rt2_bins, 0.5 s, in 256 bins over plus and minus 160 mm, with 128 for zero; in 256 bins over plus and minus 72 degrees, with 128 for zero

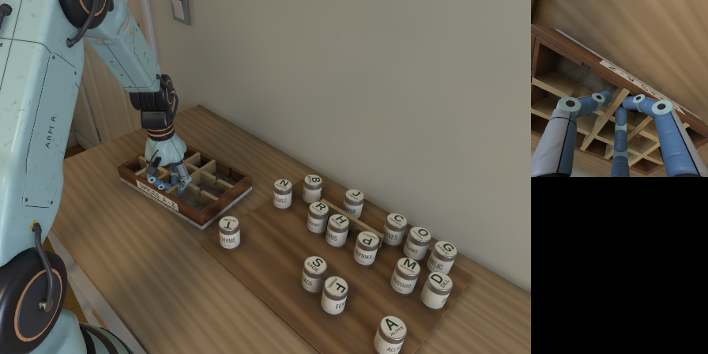R 389 291 49, 4 -2 -100, -19 98 -3, 16, tips 0 -21 146, 8 9 143, -11 9 144. Base. Camera 26 -410 678, 54 57 -62, 73 -69 1

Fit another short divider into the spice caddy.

0 128 128 132 128 128 128 188 128 128 128 137 130 130 121 130 130 128 128 128
